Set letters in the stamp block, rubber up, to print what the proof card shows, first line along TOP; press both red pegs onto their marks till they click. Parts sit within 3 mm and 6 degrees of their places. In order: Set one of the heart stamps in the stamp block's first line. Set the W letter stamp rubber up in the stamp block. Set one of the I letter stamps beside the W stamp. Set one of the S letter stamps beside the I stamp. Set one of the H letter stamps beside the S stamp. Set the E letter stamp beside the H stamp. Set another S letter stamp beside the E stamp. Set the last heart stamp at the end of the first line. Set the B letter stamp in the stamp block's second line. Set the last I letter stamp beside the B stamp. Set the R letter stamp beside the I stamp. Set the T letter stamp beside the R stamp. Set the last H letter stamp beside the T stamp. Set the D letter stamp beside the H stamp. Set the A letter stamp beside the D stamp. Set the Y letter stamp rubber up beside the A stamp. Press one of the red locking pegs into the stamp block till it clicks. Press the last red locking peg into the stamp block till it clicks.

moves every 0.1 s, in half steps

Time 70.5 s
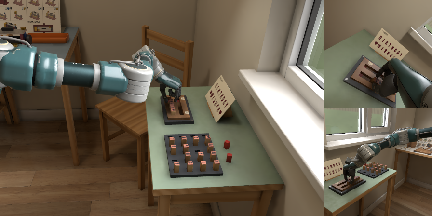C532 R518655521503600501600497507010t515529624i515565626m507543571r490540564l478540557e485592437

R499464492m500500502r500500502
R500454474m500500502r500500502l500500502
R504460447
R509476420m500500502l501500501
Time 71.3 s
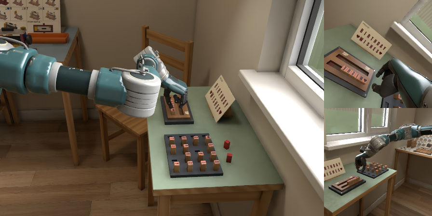C532 R522646493503600501600497507010t515529624i515565626m507543574r490540566l479539559e490586411

R511500393498498502500
R511500393
R511500393
R511500393
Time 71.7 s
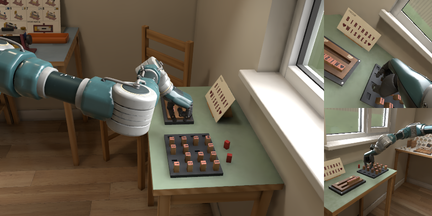C532 R524647471502600501600498508010t515529624i515565626m507543574r490540566l479539559e488584390

R513500393500500502500
R513500393
R511500393498500502500
R511498393
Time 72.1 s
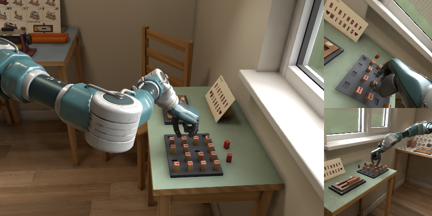C532 R527647449501600500600499508010t515529624i515565626m507543574r490540566l479539559e482579371

R511500393
R509504398500498500500
R508514412
R505528439
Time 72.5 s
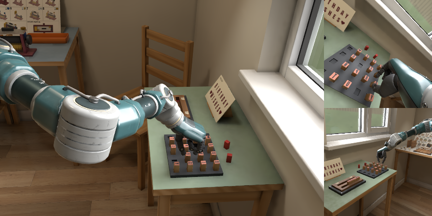C532 R530649430501600500600499509010t515529624i515565626m507543574r490540566l479539559e473573357

R501540465
R500540488
R497530496
hold
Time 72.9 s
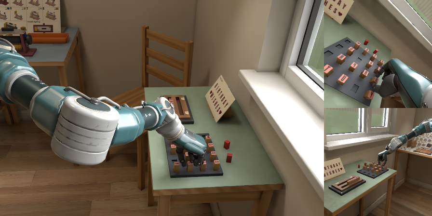C532 R530656427500600500600500509010t515529624i515565626m507543574r490540566l479539559e472573356

R496502501
hold
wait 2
R500498500
R502498500
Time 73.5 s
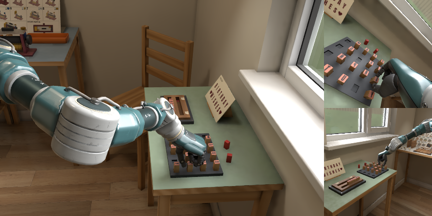C532 R531656427501600500600499509010t515529624i515565626m507543574r490540566l479539559e472573356

hold
hold
hold
Rt500504500i501494500
hold
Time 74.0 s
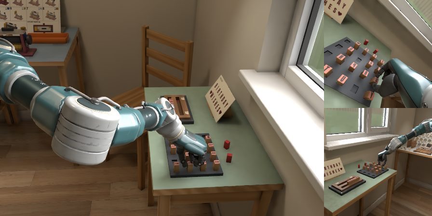C532 R531656427501600500600499509007t515531624i515562626m507543574r490540566l479539559e472573356

Rt500504500i501493500
Rt500502500
Rt501504499i501495498m499500499
Rt501508498i501491497m500500497r500500497l500500498
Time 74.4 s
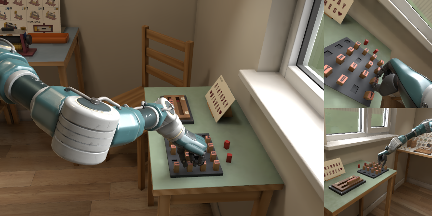C532 R531656427501600500600499509005t515531625i516559626m506543574r490540566l479539559e472573356

R498490500t501509497i501492497
R498474500t501510497i501491497m500500497r500500497l501500497
R497452505m500500497r500500497
R496436513m500500497l501501498
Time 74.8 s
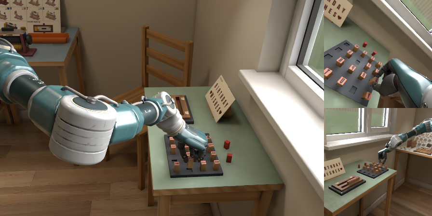C532 R531650427501600500600499509004t515532624i516558626m506543570r490540562l479539556e471572355

R493436535m500500497r500500497l500500498
R489452566
R485472593m500500497r500501497l500500498e544518556
R485488607
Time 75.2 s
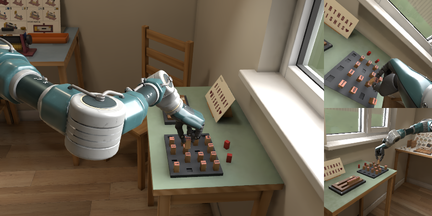C532 R529641441500600500600500509004t515532624i516558626m507544567r490541559l479540554e476574361

R486494611t500509498m500500497r500501497l500501498
R481498610
R483496609m500501498r500501498l500501498
R483498609500500500500
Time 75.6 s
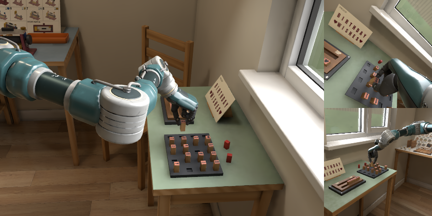C532 R526641464500600500600500509004t514532624i516558625m507544564r490542556l478541551e485579378

R483498609e532516598
R483498609
R483496609
R481496610
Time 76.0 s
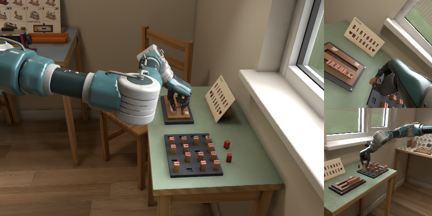C532 R523641486500600500600500509005t514532624i516558625m507545564r490542556l478541551e490583399

R481496610
R483498609
R483498609e492508610
R483498609e485502609
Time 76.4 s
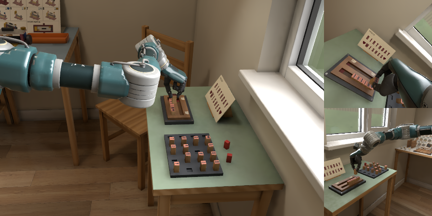C532 R520641509499600500600501509005t514532624i516558625m507545564r490542556l478541551e490586421

R483500604e479504606
R485506591500500500500e475506594
R488516568e476510572
R492532542e480516545
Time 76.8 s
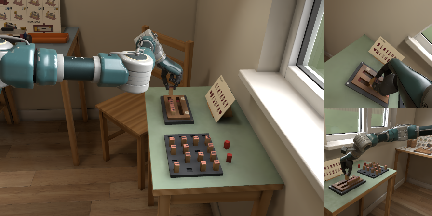C532 R517643526499600499600501509005t514532624i516558625m507545564r490542556l478541551e485586440

R494540515t502509497m500500499r499501500l500501500
R496534501
R497522496
R497510496
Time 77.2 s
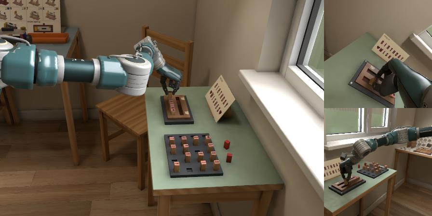C532 R517650527499600500600501509005t515532624i516558625m507545563r489543556l478542551e483590442

hold
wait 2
R498500500
R498502498501502496500
R498506498
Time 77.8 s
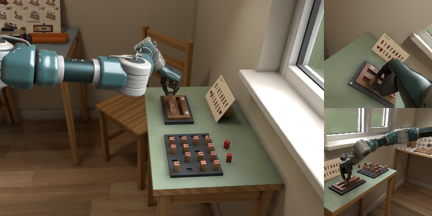C532 R518650526500600500600500508005t515532624i516558625m507545563r489543556l478542551e483590442

R498508498
R498508500
R498510500
R498510498
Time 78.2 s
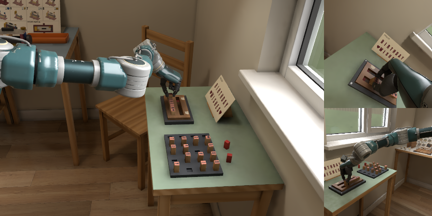C532 R518652526501600500600499508005t515532624i516558625m507545563r489543556l478542551e483591442

R497510496
R497508494
R497506492
R497506494
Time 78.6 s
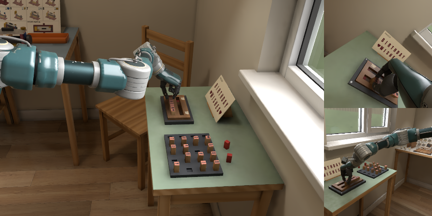C532 R518654525501600500600499508005t515532624i516558625m507545563r489543556l478542551e483592441

R497506496
R498506498
hold
hold
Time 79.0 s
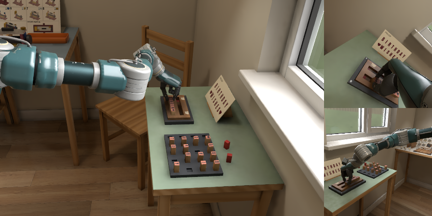C532 R518656525501600500600499508005t515532624i516559626m507545563r489543556l478542551e483593441

hold
Rt500505499i500496499
Rt500499500i500499500
Ri500501500
Rt500498500i500501500
Rt500498500i500502500
Rt500498500i499503500
Rt500498500i499504500m500500501r500500501l500500501
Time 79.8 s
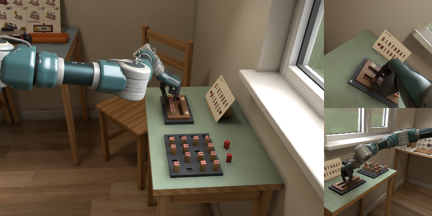C532 R518656525501600500600499508010t515529624i515562626m507545563r489543556l478542551e483593441

Rt500499500i499504500m500499505r500499502l501498503
Rt500501500m500499504r500498506l501497504
Rt500501500m500499507r500499504l500499504
R498492500l500500502
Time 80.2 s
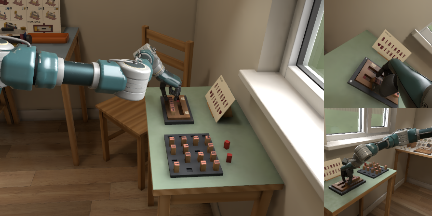C532 R518656525501600500600499508011t515529624i515565626m507543569r490541561l478540555e483593441

R498476500m499501504r500500502l501500502
R501462492m499500502l501500502
R509452477m500500502r500500502e515476478
R519460453m500500502r500500502l500500502e521474452
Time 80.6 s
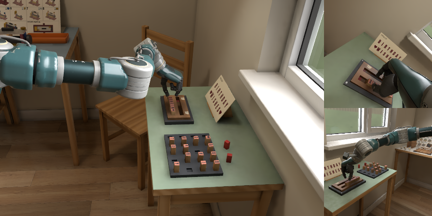C532 R519648522501600501600499508011t515529624i515565626m506543573r490541563l478540558e485590438

R532476427r500500502
R539492409m500500501
R543498405m500500501r500499501l501500501
R543500405
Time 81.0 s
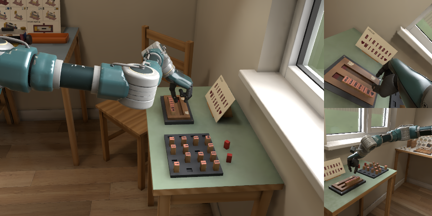C532 R528646504501600501600499508011t515529624i515565626m506543574r490541565l479540559e489587422

R543500405r500499501e508488416
R543502403498500502500
R543500403
R543500403
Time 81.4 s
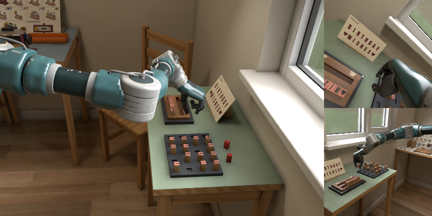C532 R537647484500600500600500508011t515529624i515565626m506543574r490540566l479540559e490585405

R543500403
R543500405
R541504407e486486433
R533514422e489488451
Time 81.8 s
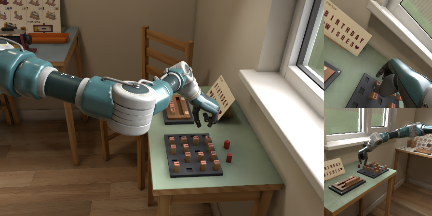C532 R546648465500600500600500508011t515529624i515565626m506543574r490540566l479540559e488583390

R521530447
R508540473
R503538490
R498526498
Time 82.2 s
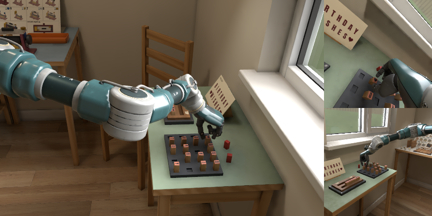C532 R549655460500600500600500508011t515529624i515565626m506543574r490540566l479540559e487584386

R498512500
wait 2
R496498501
Rt500502500i501495499
Rt500505500i501493499
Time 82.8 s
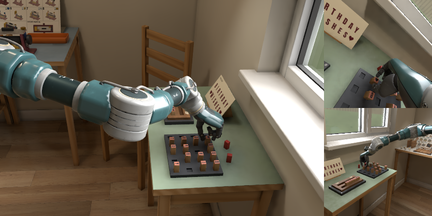C532 R549656460500600500600500508010t515529624i515564626m506543574r490540566l479540559e487585387

Ri501494500
Rt500504500i500496500
Rt500502499i500498499
Rt501506498i501494497m500500498r500501498l500500498
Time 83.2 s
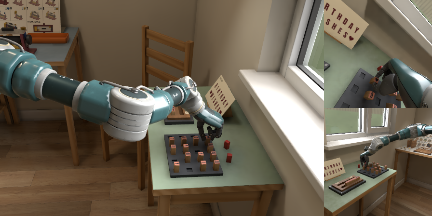C532 R549656460500600500600500508005t515532625i515560626m506543574r490540566l479540559e487584387

R498496500t501508497i501492497m500500497r500500497
R498482500m500500497l501500497
R496464501m500500497r500500497
R495444507m500500497r500500497l501501498
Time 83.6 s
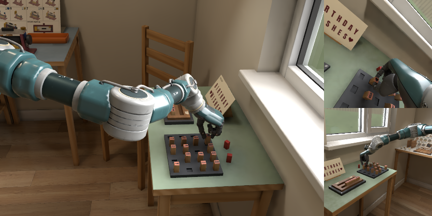C532 R549653460500600500600500508004t515533624i516559625m506544571r490540563l479540557e487584386

R489432520m500500497l500500498
R479442548m500500497r500500497l500500498
R466460574
R457480593m500500497r500501497l500501498e516504566
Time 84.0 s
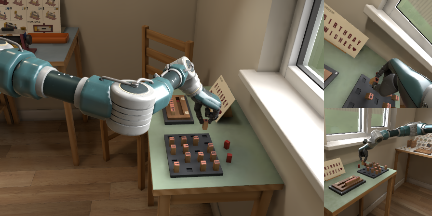C532 R545642468500600500600500508004t515533624i516559625m507544567r490540559l479540554e488582390

R456490599e515504577
R454496602m500500497r500501498l500501498e512506583
R454498602e509508588
R454498600
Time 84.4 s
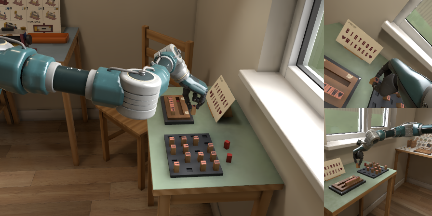C532 R536641489500600500600500508004t515533624i516559625m507544564r490541557l478541552e491583407

R452498600m500501498r500501499l500501499
R452496602
R454496602500498500500
R454498602r500502499e481502596
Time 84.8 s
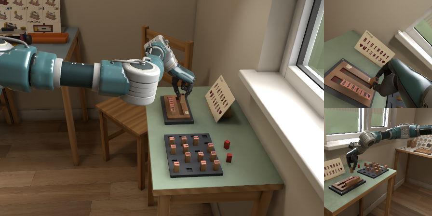C532 R527641510500600500600500509004t515533624i516559625m507545562r490542556l478542551e489585425

R455498597
R456502589
R462510576
R473526548
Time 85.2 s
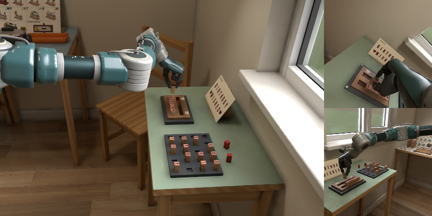C532 R519642528499600500600501509004t515533624i516559625m507545562r490543555l478542551e484586443

R483538525
R492538503
R495528497
R497516494
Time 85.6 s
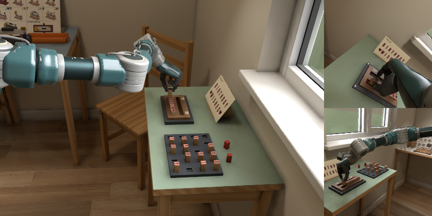C532 R517649531500600500600500509004t515533624i516559625m507545562r490543555l478542551e482590446

hold
hold
hold
R498500500500502498500
R498504498502504498500
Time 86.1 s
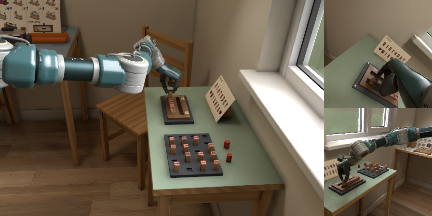C532 R517650531500600500600500508004t515533624i516559625m507545562r490543555l478542551e481590446

R496508499
R496508499500502498500
R498508500
R498510500
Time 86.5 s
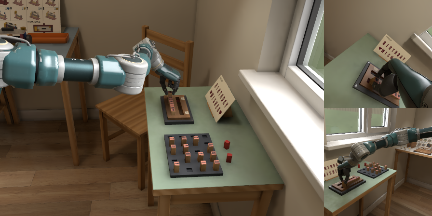C532 R517652530501600500600499507004t515533624i516559625m507545562r490543555l478542551e481591447

R497510496
R497508494
R497508494e501496496
R497508494e500500500
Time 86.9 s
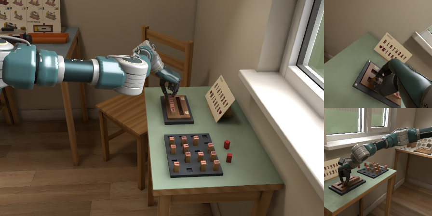C532 R517654530501600500600499507004t515533624i516559625m507545562r490543555l478542551e481592446

R497506496e498504500
R497506496e498506500
R498504500e498502502
R498500500
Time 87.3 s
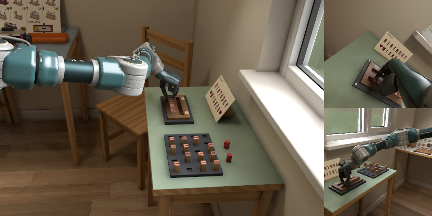C532 R517656529501600500600499507004t515533624i516559625m507545562r490543555l478542551e481592446

hold
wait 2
Rt500504499i501496499
Rt501500500i500499500
Rt500499500i500501500
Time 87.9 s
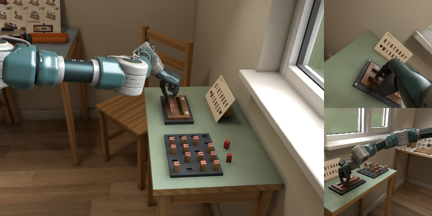C532 R517656529501600500600499507005t515532624i516560625m507545562r490543555l478542551e481592446

Rt500498500i500502500
Rt500498500
hold
Ri500502500m500499503r500498502l500499502
